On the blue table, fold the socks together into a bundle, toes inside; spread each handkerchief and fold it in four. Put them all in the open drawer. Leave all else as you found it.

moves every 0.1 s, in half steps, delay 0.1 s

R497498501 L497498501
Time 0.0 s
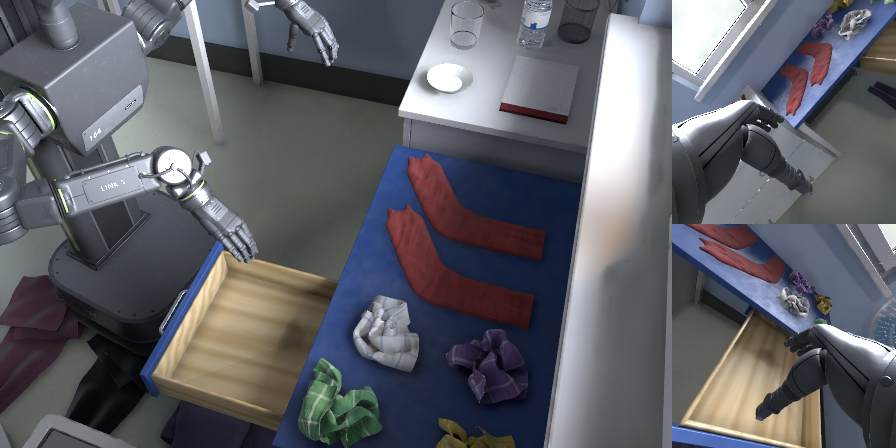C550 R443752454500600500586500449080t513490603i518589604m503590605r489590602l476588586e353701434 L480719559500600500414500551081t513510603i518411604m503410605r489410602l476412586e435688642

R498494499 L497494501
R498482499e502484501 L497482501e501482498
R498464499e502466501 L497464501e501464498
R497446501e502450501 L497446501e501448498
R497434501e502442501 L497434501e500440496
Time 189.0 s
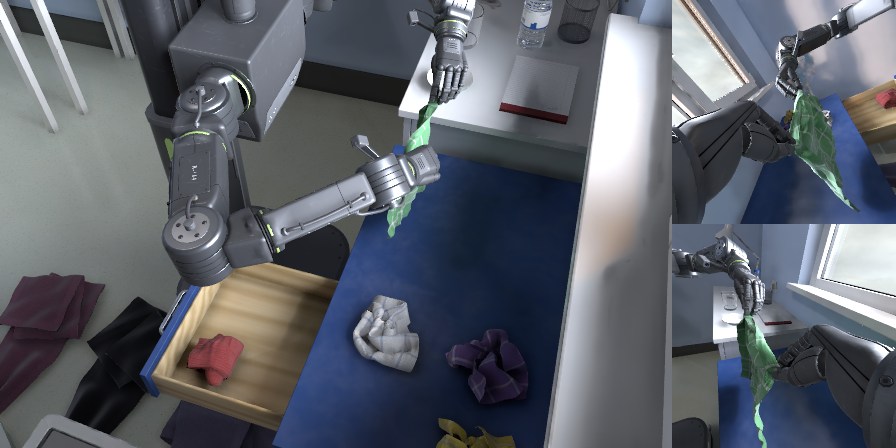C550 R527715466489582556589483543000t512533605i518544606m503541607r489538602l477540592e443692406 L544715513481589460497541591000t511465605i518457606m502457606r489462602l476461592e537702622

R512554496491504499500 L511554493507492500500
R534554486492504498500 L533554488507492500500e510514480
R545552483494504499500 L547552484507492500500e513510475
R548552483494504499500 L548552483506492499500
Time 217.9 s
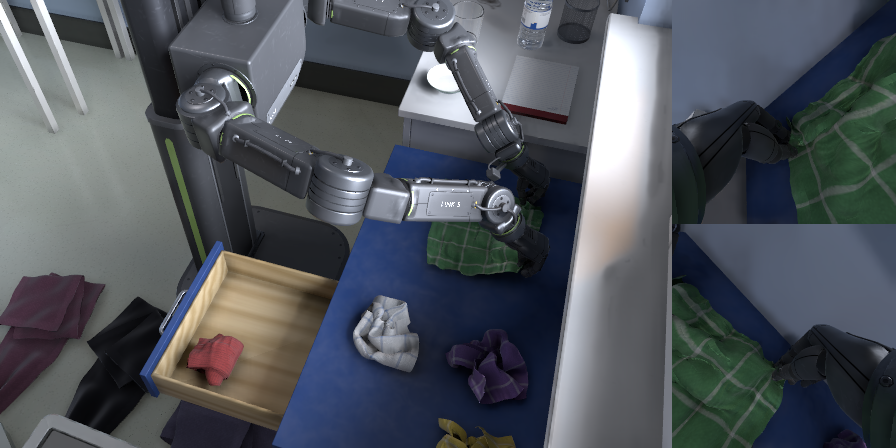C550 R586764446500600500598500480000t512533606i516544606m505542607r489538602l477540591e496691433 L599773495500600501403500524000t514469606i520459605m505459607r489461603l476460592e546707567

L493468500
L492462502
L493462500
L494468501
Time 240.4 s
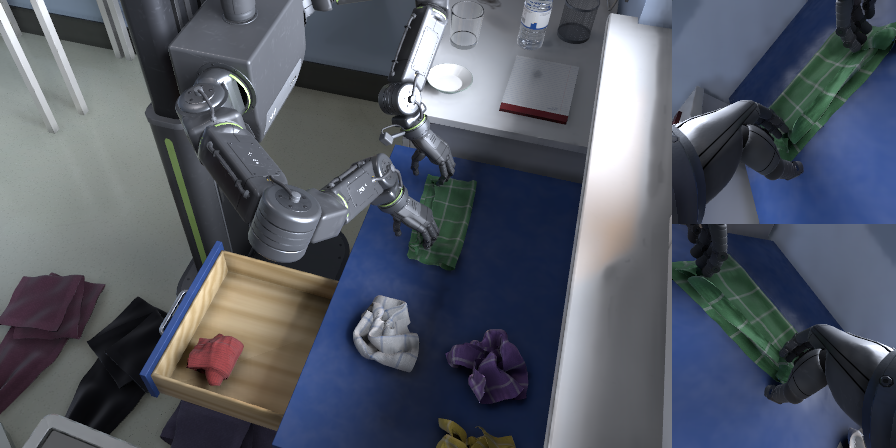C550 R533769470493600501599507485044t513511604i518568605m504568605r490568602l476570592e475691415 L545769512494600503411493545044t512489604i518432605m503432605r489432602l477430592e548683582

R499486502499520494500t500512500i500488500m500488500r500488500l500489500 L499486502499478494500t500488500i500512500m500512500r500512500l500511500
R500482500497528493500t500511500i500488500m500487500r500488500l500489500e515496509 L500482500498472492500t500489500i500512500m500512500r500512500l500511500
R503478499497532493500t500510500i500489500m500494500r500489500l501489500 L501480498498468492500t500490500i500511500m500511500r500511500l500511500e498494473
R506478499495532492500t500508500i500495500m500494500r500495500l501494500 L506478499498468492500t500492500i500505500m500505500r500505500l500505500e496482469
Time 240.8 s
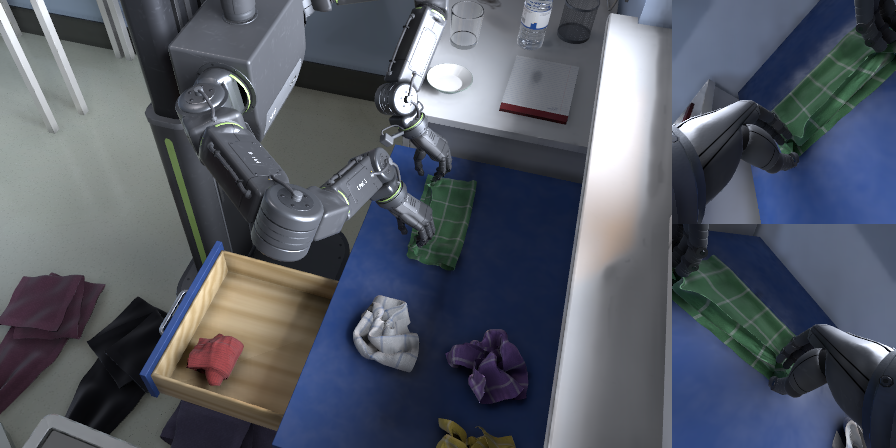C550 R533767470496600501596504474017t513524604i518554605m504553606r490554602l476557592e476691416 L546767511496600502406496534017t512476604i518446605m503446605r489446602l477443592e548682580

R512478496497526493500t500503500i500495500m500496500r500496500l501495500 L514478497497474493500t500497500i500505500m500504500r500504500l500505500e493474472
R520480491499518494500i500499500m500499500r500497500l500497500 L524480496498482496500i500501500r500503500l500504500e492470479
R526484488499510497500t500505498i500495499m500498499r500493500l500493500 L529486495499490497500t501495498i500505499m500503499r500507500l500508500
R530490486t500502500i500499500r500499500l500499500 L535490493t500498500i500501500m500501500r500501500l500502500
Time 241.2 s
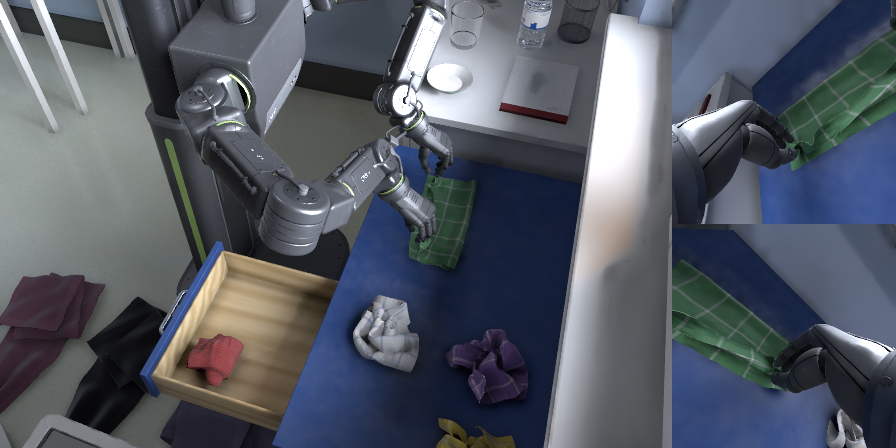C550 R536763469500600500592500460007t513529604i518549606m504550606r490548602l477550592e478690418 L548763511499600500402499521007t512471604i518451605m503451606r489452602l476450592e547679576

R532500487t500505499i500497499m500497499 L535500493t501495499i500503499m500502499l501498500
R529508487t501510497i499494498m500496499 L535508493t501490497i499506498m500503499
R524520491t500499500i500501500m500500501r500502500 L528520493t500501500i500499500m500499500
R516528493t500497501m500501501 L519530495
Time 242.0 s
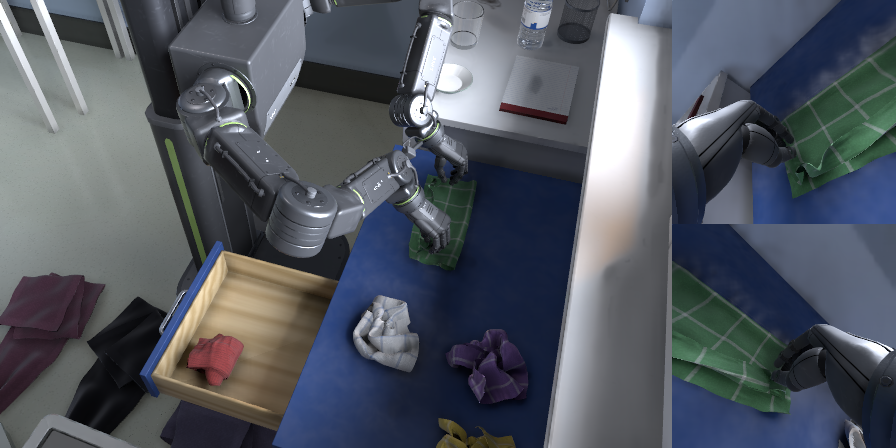C550 R543770466500600500591500459003t513531604i518548605m504548606r490548602l477549592e481693419 L556769509500600501402500520004t512469605i518452605m503452605r489452602l477450592e547683575

L499514502
R497506501
hold
hold
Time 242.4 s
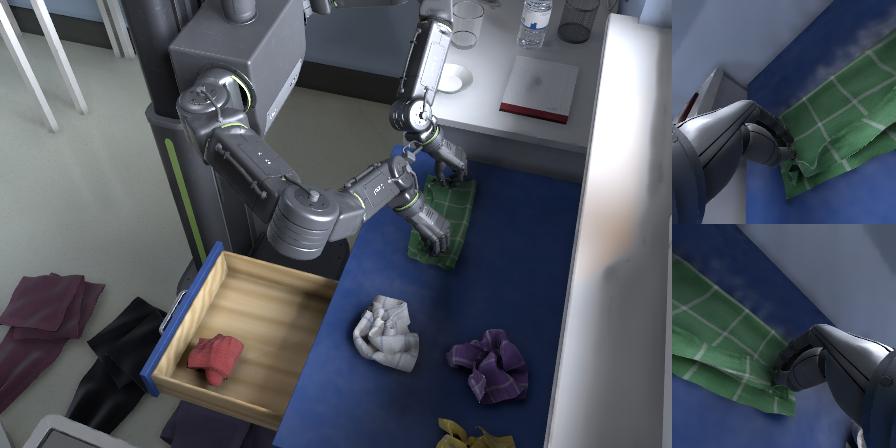C550 R543772466500600500591500459003t513531604i518548605m504548606r490548602l477549592e481695419 L556772509500600500402500520005t512469605i518452605m503452605r489452602l477450592e548686575

hold
hold
R499500502 L499500502
hold
R499502502 L499502502
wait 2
Rt500499500
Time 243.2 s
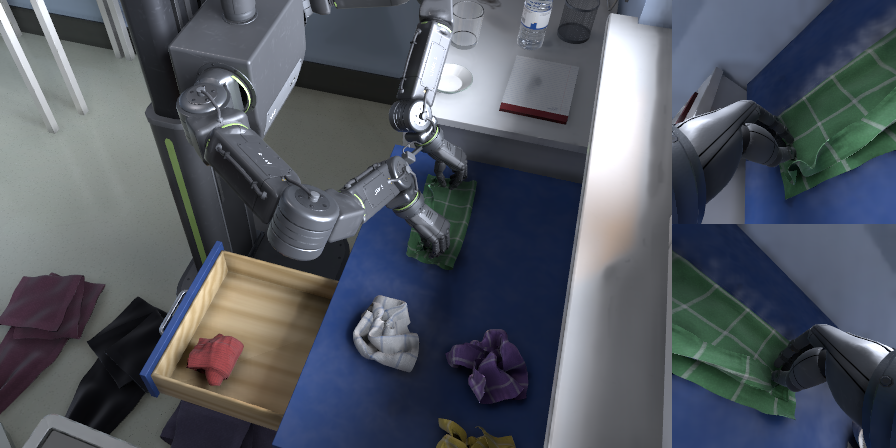C550 R543772466500600500591500459004t513531604i518548605m504548606r490548602l477549592e481696419 L556772509500600500402500520005t512469605i518452605m503452605r489452602l477450592e548686575

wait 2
Rt500493501i500506500m500506500r500506500l500506500 L497500501t500505500i500495500m500495500r500494500l500495500
R495500504t500486500i500511500m500512499r500511500l499511500 L494500501t500511500i500489500m500489500r500489500l500491500
R492500505t500478500i500516500m500515500r500516500l500515500 L492502502t500516500i500484500m500485500r500484500l500485500
R490500505t500473498i500518500m500517500r500518500l500517500 L489502503t500518500i500482500m500482500r500482500l499485500
R491500504t500474497i500516500m500515500r500515500l500514500 L489502503t500516500i500484500m500484500r501487500l500484499
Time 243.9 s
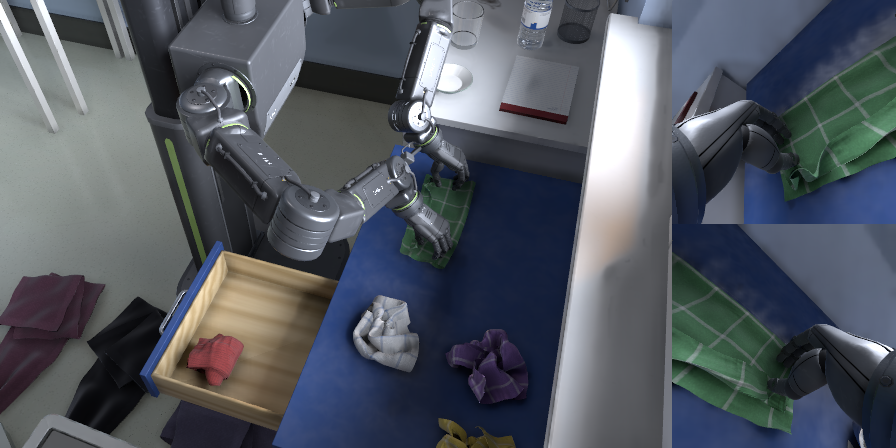C550 R542773466500600500591500459031t513516605i518560605m504560605r490561603l476562592e481696419 L556773509500600500402500520028t512481605i518440605m503440605r489440602l477438592e548686574

R491500504t500480496l501509500 L489500503m500487500r500490500
R491502504t500490498 L491502504t501507499m501490499
R491502504t500503502i500498500m500499500r500500499 L491502504t501505499m501493500l500498500
R490502505t500517504i500493500m500495500r500493500l500494500 L491500504
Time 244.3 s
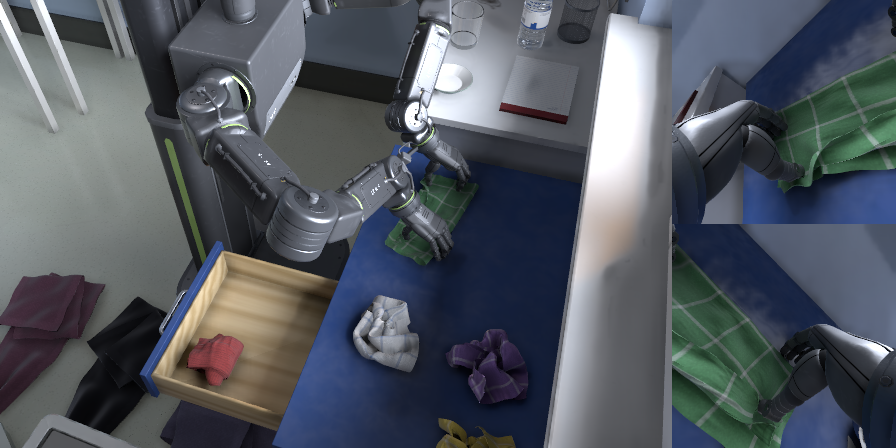C550 R541773467500600500591500459066t513494602i518573605m504572605r490573603l477573592e481696419 L554773509500600500402500520054t512493605i518427605m503426605r489427602l477425591e548686574

R490502505t500525502i499489499m500493499l499494499 L491500504
R490502505t500506501i500503500m500502500r500502500l499504499 L490500501
R492504505i500502500m500501500l499506498 L492500502t500499500m499500500
R492502505t500502500i500495500m500496500r500500499l500501499 L490502501m499502500
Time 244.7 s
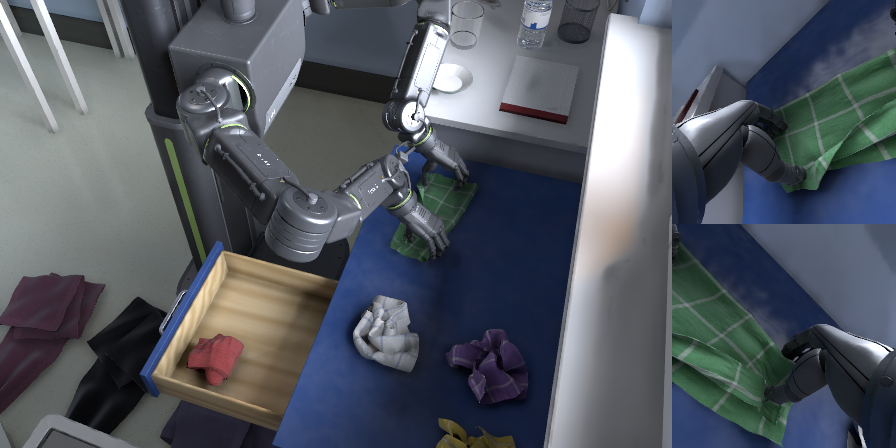C550 R539773467500600500591500459046t512510605i518568605m504569605r490569602l477571593e481696419 L553773509500600500402500520059t513496604i518427605m504423605r489427602l477425592e548687574

R491502504t501509499i500488499m500492499r500491500l500490500 L491502504m499503500
R490502505t501506500i500491500m500494500r500487500l500488500 L489500503m500503500
R491502504i500495500m500496500r500488500l500489500 L489500503m500504500
R491502504i500497500m500496501r500491500l500492500 L489500503m500504500
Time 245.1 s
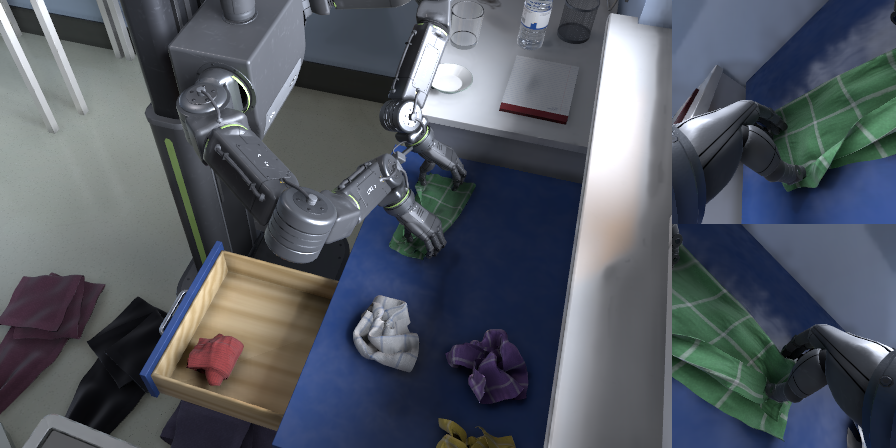C550 R538773468500600500591500459035t513513604i518559605m504563605r490562602l477563592e480697419 L551773510500600500402500520057t513495604i518427605m503424605r489427602l477425592e548687574

R491502504m500496500r500494500l500494500 L491502504m500503501
R492502505i500497500m500496500r500495500l500495500 Lm500503501
Rt500499500m500497500r500496500l500496500 L493502503
R496500502t500499500i500498500m500497500r500496500l500496500 L496502502
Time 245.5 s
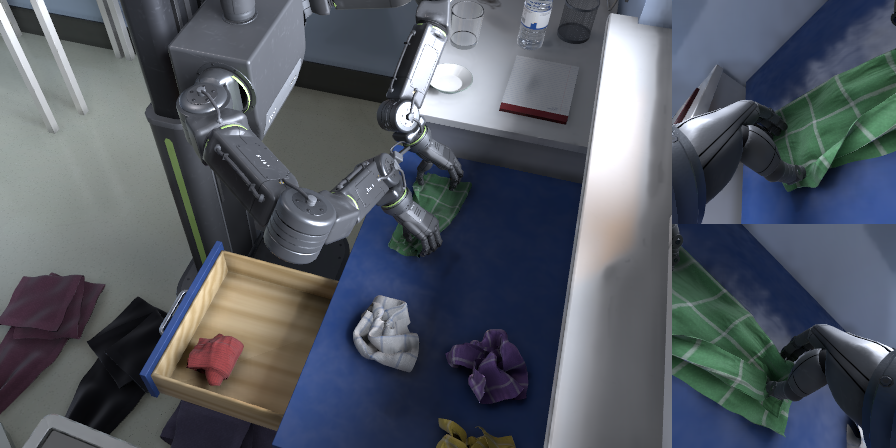C550 R537773468500600500591500459028t513516605i518556605m504558605r490553602l476555592e480697419 L550773510501600500402500520055t513495604i518427605m503427605r489427602l477425592e548687574

Ri500498500r500497500
Rt500499500i500498500m500498500r500497500l500497500
Rt499500500i500498500m500498500
Rr500498500
Rt500501500i500498500l501499500
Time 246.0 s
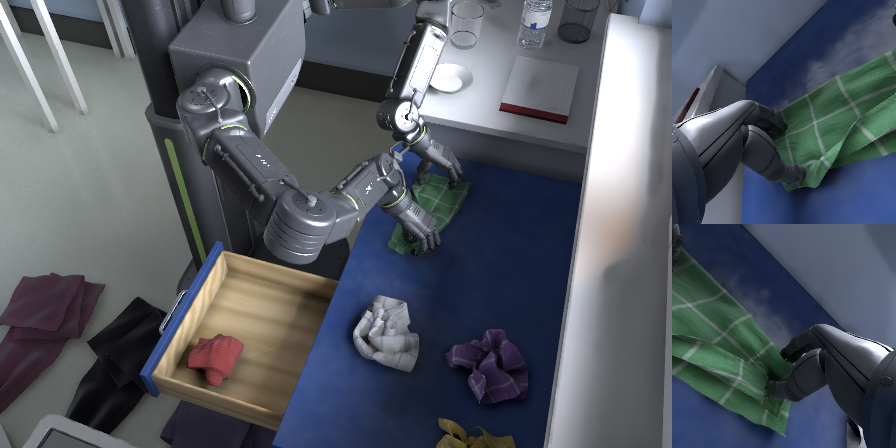C550 R537773468500600500591500459025t513516604i518553605m504555605r490549602l476551592e480697419 L550773510501600500402501520055t513495604i518427605m503427605r489427602l477425592e548687574

Rm500499500l501499500 Lm501501500
R499496502i500499500 L499496502t500494500i500505500m500505500r500504500l500504500
R499484502t500499500i500504500m500503500r500505501l499505500 L499484502t500493500i500506500r500505500l500509500
R499466502i500509500m500507500r500512500l499510500 L499466502m500505500l500506500
R499444502i500511500m500509500r500511500l500514500 L499446502t500495500i500505500m500505500r500505500l500503500
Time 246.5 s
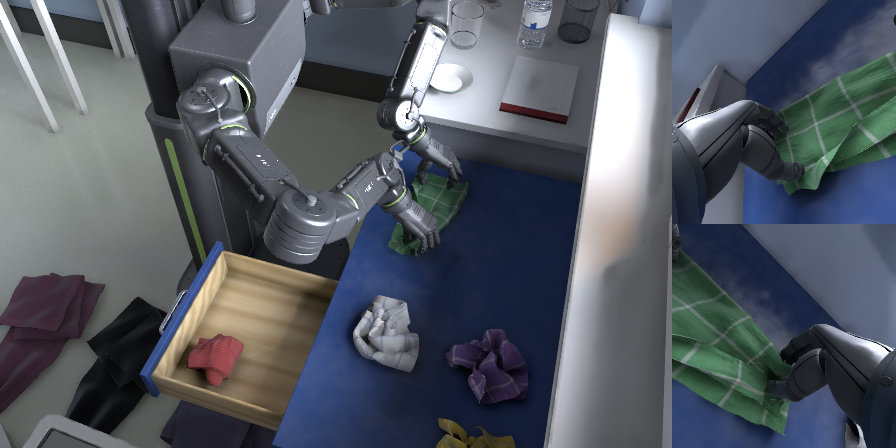C550 R537772469500600500591500459025t513517604i518554605m504555605r490550603l477552592e480697419 L550772510500600500402500520046t513490604i518432605m503431605r489431602l477432592e548687574

R497432498500498500500t500499500r500510499l501511500 L500432504500502500500t499496500i500505500m500505500r500505500l500502500e495454523
R497426486500492500500r500506500l501507499 L504428509500508500500t500494500i500503500m500501500r500506500l500504500e493448534
R492430474500484500500r500504500 L509430515500516500500t500500501i500501500m500501500r500502500l500499500e491446546
R490438459500474500500 L516436524500524500500t500498500i500501500m500501500l500501500e488452561
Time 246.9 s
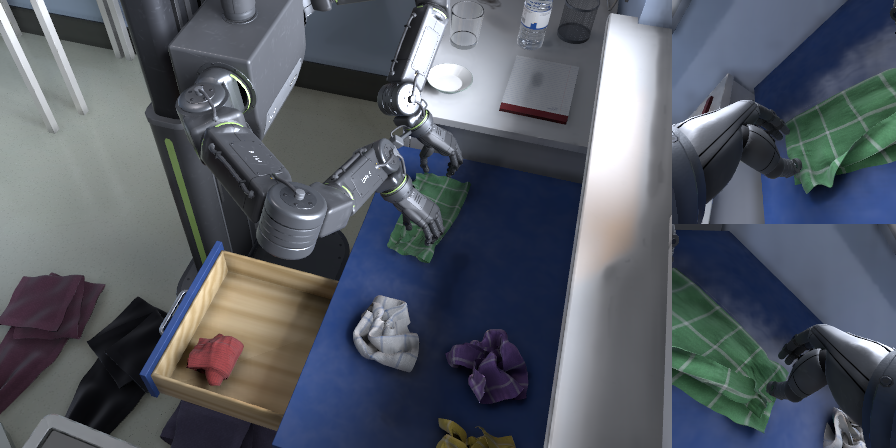C550 R537761467500600500592500462035t513516604i518563605m504563605r490562602l477565592e477691417 L551761511500600500402500522036t513485604i518436605m503435605r489437603l477435592e547680578

R487446449500468500500 L519446530499530502500t500491498i500506499m500504499e486460572
R486454442498464499500 L521454534497532501500t500498500i500501500m500501500l500501500
R486462439500464500500 L523464535497534501500t500501500
R486470439500462500500 L523470535500534500500t500505501
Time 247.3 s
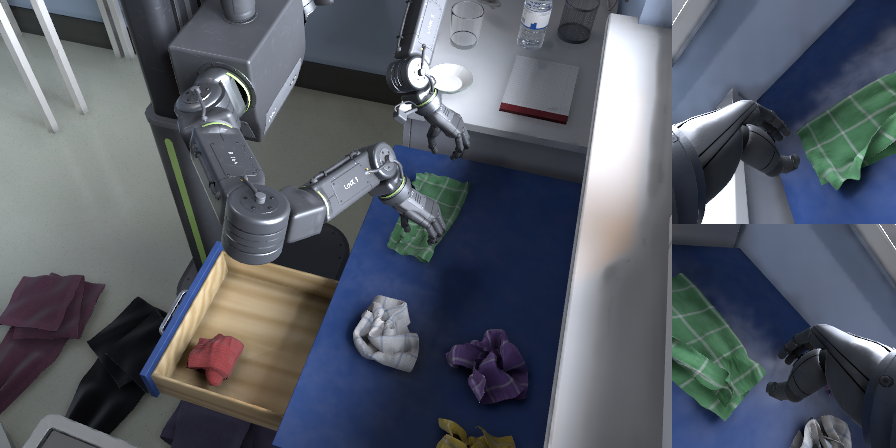C550 R535753459500600500598500479035t513515604i518563605m504563605r490563602l477565591e464686411 L554753515500600500407500537030t513481604i518439605m503438605r489436603l477435592e545673588

R486476442500464500500 L522476532500534500500e485502573
R490482452498470499500 L518482528500528500500e488510565
R493488465498480499500 L512488522498520499500e491516549
R495492481500488500500 L508494514e495512527
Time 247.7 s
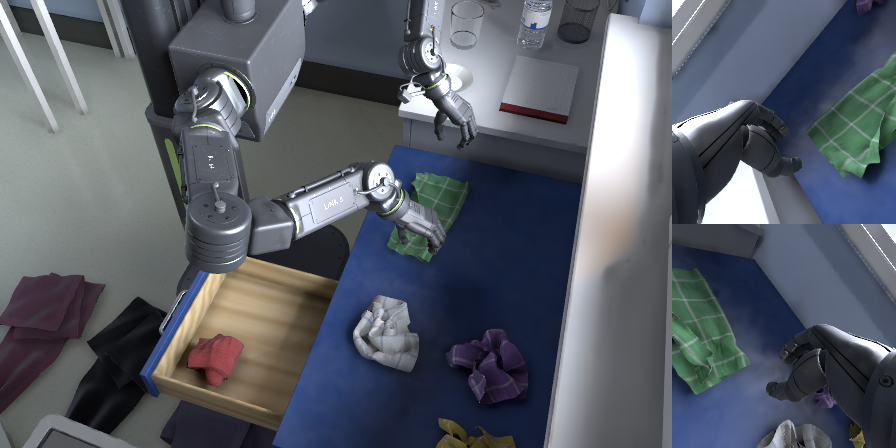C550 R533749450500600500600500498035t513515604i518563605m504563605r490563602l477565591e451686407 L557749520499600500416500554035t513484604i518437605m503437605r489436603l477434592e543672601

Re493492500 L503496507500504500500
hold
hold
hold
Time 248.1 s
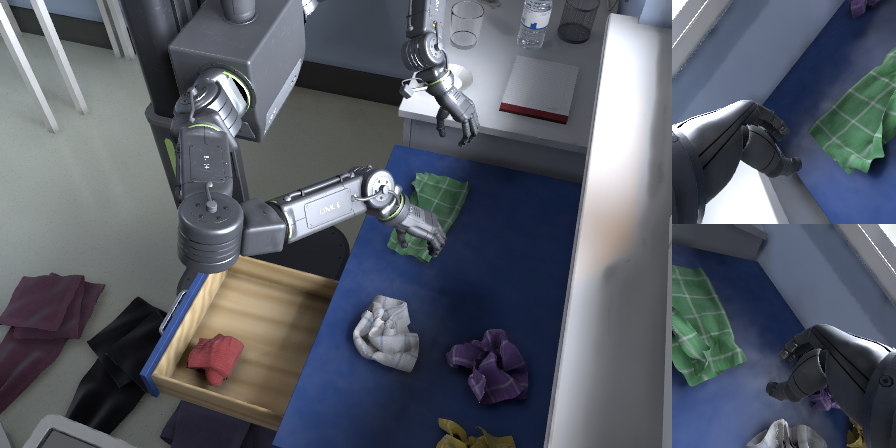C550 R533748448500600500600500501035t513515604i518563605m504563605r490563602l477565591e448685407 L558748521499600500417500556035t513484604i518437605m503437605r489436603l477434592e542673604

R498500508498504499500t500502500i500499500m500499500r500498500l500497500 L498502499500506500500t500498500i500501500m500501500r500502500
R496502514498506499500t500505500i500496500m500496500r500496500l500496500 L498504496500514500500t500495500i500504500m500505500r500506500l500504500
R494504525500510500500t500504500 L497508493500524500500
R494504529500514500500t500505499i500498500m500499500 L495510492500530500500t500497500i500501500m500501500l500505500
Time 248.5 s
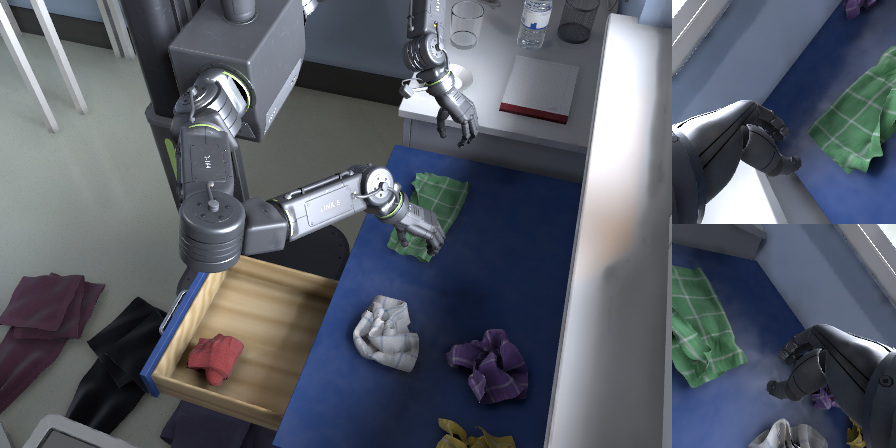C550 R532748449500600499600500499030t513518604i518561605m504561605r490561602l477562591e449685407 L558749521499600500420500560030t513482604i518439605m503439605r489439603l477436592e542673604

R493504534500516500500t500501500i500499500m500499500 L495512490498536499500t500491498i500504499m500502499
R493504534500518500500t500505499i500498500m500499500 L495512490498536499500t500498500i500501500m500501500e502512508
R492506532500518500500t501511498i500494499m500496499 L495514490498538499500t501491498i500505499m500503499e504524509
R493508531500518500500t500501500i500499500m499500500 L495514490501538498500t500504501i500500501m500501501
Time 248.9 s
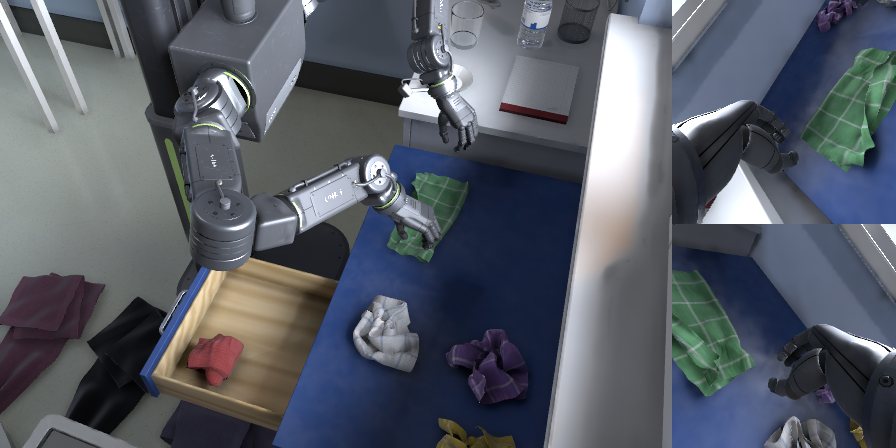C550 R531749454500600500600500490024t513522604i518559605m504559605r490560602l477562591e453685408 L557751519500600500433500574021t513476604i518442605m503442605r489442603l477440592e542675605

R494510529500518500500t500496501m500500501 L495516490501538498500
R496510530500518500500m500501501 L495514490500538500500m500499501e504514498
R495510527500520500500 L495516490498536499500e504518500
R495510527501520498500 L495516492498536499500e504518500
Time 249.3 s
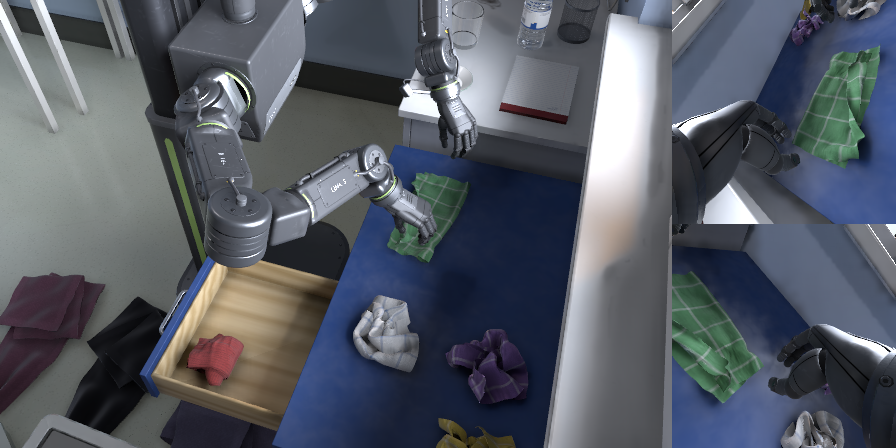C550 R531751459500600500598500480025t513521604i518558605m504559606r490559602l477562591e458685409 L557754517500600500451500587024t513479604i518442606m503442606r489442603l477440592e543677605

R493510526501520498500 L495518492500538500500e506516494
R494510525501520498500 L495518492500538500500e506518494
R495510523498522499500 L495516492500538500500e506516490
R496510521500524500500 L496516491498536499500e506520494
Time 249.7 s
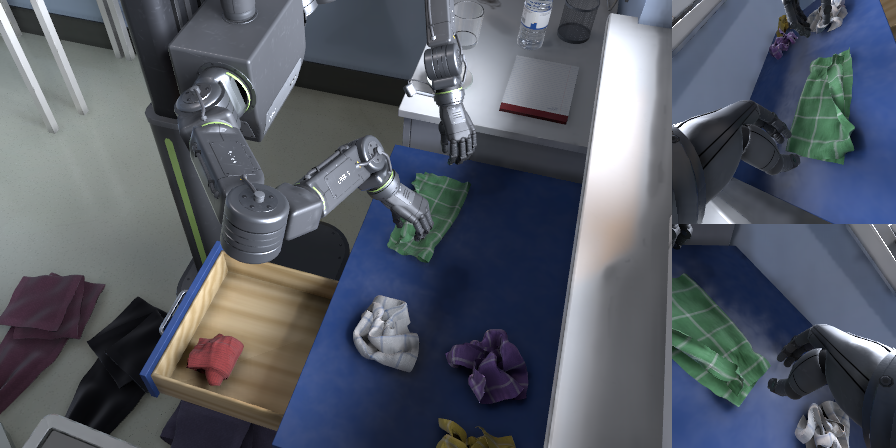C550 R530753463501600500595500468026t513520604i518558605m504559606r490559602l477562591e464686411 L556757515500600500470500595025t513479604i518442606m503442606r489442603l477440592e543680605

R496510521500524500500e547492522 L496514491498538499500e506530494
R497510520500524500500e547482527 L495514492498538499500e507536500
R497510520500524500500e551472531 L494514494500538500500e507536493
R497510517500524500500e551470536 L496516495500538500500
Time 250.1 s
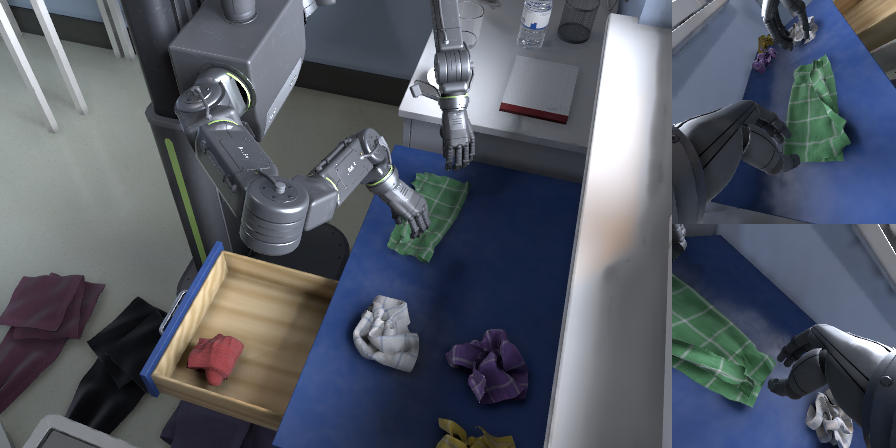C550 R530755466500600500590500456026t513520604i518558605m504559606r490559602l477561591e471685414 L556759514500600500491500600025t513479605i518442606m503442606r489442603l477440592e544684604

R497512517500526500500e549470535 L494518494500538500500
R497514517500526500500e550474538 L495520492500538500500
R497524517499524502500e552480541 L496530495500536500500
R496532514499522502500e551484543 L496538495500532500500
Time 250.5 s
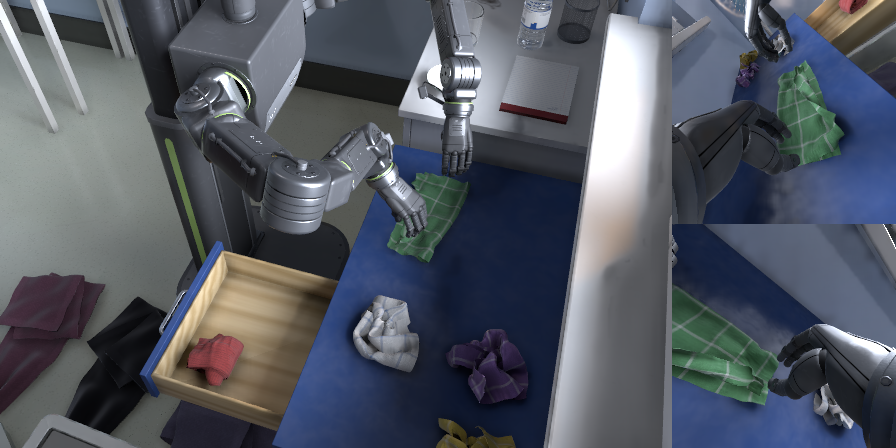C550 R530757469501600500582500443026t513520604i518558605m504559606r490559602l477561591e479681420 L555762513500600500512500599025t513479605i518442606m503442606r489442603l477440592e545690603

R496548510e548494541 L498546496498522499500
R498556503498508499500e542502535 L497546498
R497554501e533512527 L498540499
R497542501e521516515 L497530501
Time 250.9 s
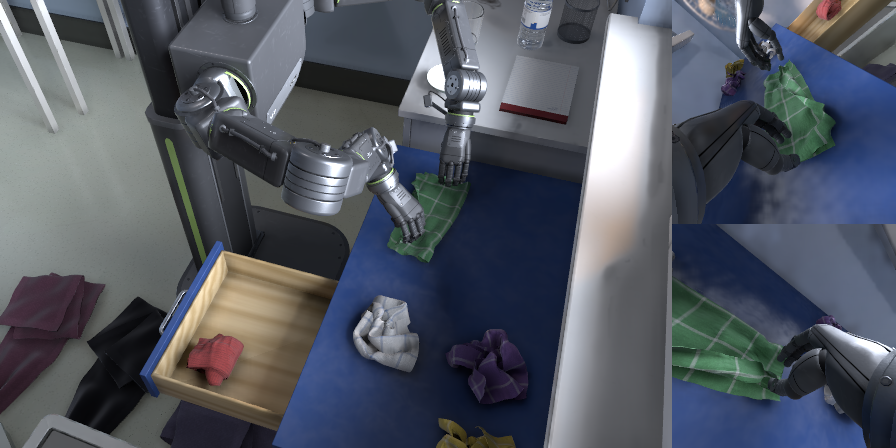C550 R529765470500600500577500437026t513520604i518558605m504559606r490559602l477561591e487679426 L555770512500600500524500597025t513479605i518442606m503442606r489442603l477440592e546697601

R499526502e512514507 L497518501
R497512501e504508500
Re501502498
hold
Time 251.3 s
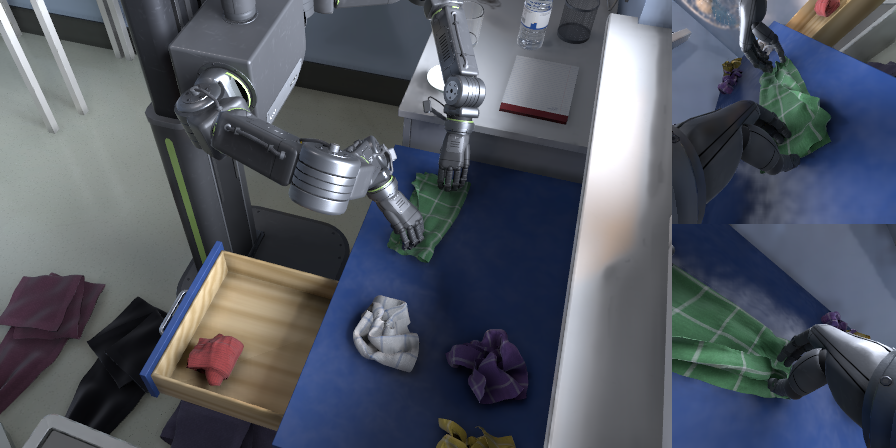C550 R529770471500600499577499437026t513520604i518558605m504559606r490559602l477561591e490681428 L555773512500600499524500597025t513479605i518442606m503442606r489442603l477440592e546699600

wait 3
R500500500502500501500t500505500i500496500m500494500r500495500l500495500 Li500499499m500500499
R499500497
Rt500505500i500496500m500494500r500495500l500495500
Rt500504500i500496500m500494499r500495500l500495500
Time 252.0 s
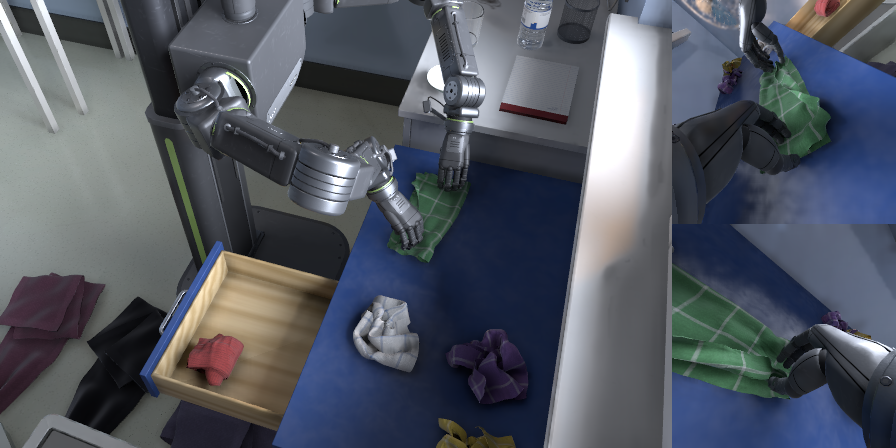C550 R529770470500600500577500437019t513523604i518556605m504555606r490556602l477558591e490681428 L555773512500600500524500597025t513479605i518442605m503442605r489442603l477440592e546699600

Rt500504500i500496500m500494499r500495500l500496500 Li500500501m500500501
Rt500504500i500496500m500495500r500495500l500495500
Rt500504500i500496500m500496500r500495500l500496500
Rt500504500i500496500m500496500r500495500l500496500
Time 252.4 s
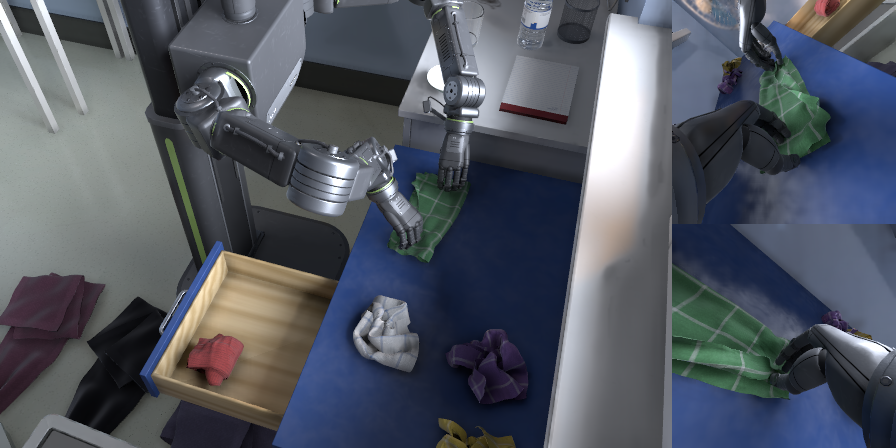C550 R529770470500600500577500437009t513528604i518551605m504548605r490550602l477553591e489681428 L555773512500600500524500597025t513480605i518442605m503442605r489442603l477440592e546699600

Rt500504500i500496500m500495500r500495500l500496500
Rt500504500i500495500m500495500r500495500l500496500
Rt500504500i500495500m500495500r500495500l500496500
Rt499504500i500495500m500495500r500494500l500495500
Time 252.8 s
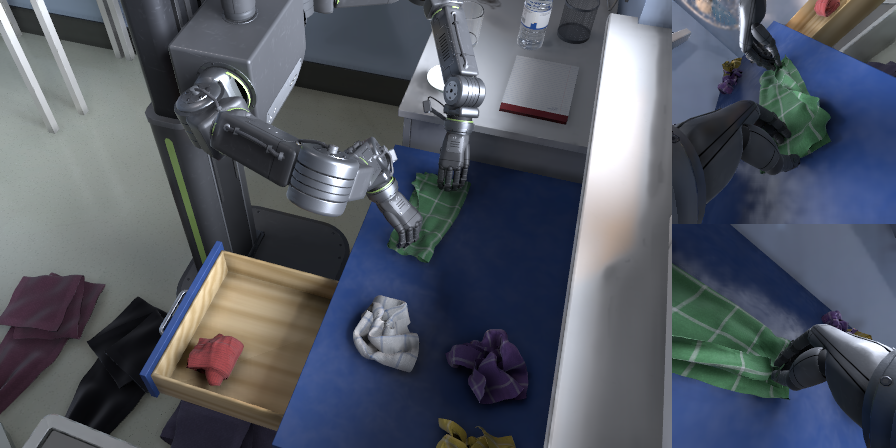C550 R529770470500600500577500437000t513532604i518547605m504543605r490545602l477548591e490681428 L555773512500600499524500597025t513480605i518442606m503442605r489442603l477440592e546699600

Rt499505500i500495499l500495500
Rt500507499i500494498l500495500
Rt500508499i500494498m500497499 Li499500500
Rt501510497i499495499m500496498
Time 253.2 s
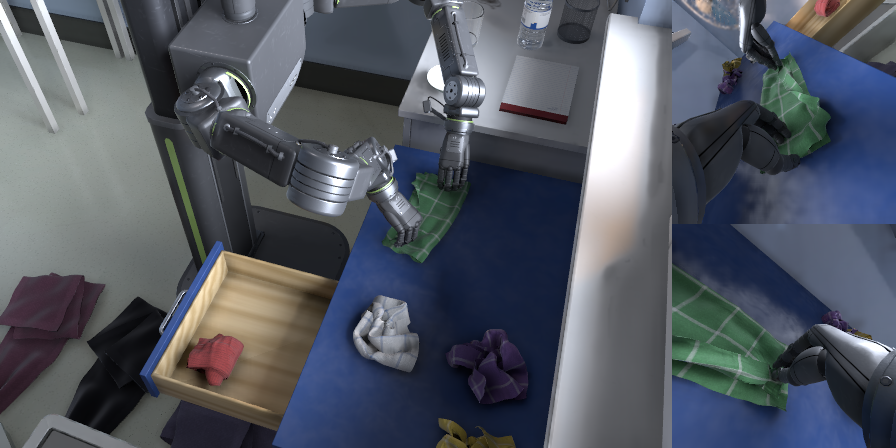C550 R529770470500600500577500437000t513532606i518543606m503541607r490539602l476542592e490681428 L555773512500600499524500597025t513480605i518442606m503442605r489442603l477440592e546699600

Rt501515494i499492497m501494497r500499500l501499500
Rt502522492i498488495m501492496
hold
hold
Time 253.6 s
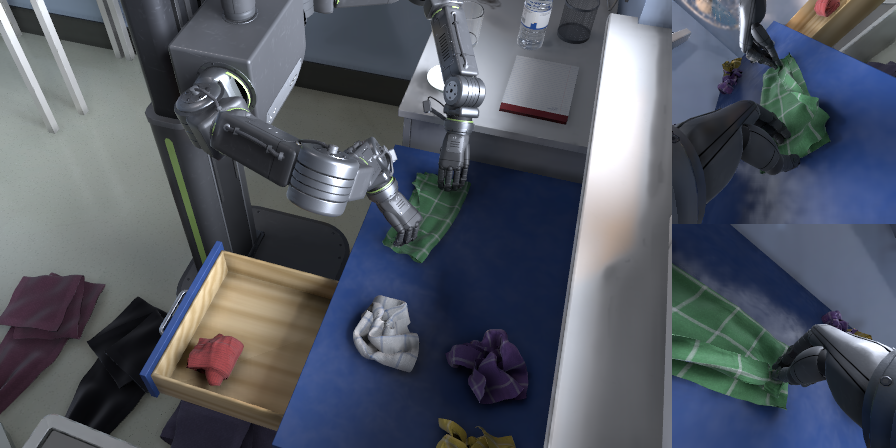C550 R529770470500600500577500437000t513534606i518541605m504540606r490538602l477540592e490681428 L555773512500600499524500597025t513480605i517442605m503442605r489442603l477440592e546699600

R497492498500496500500 Li501500499m500500499
R493484496500492500500
R491472492500484500500
R490464489500478500500 Li500499500
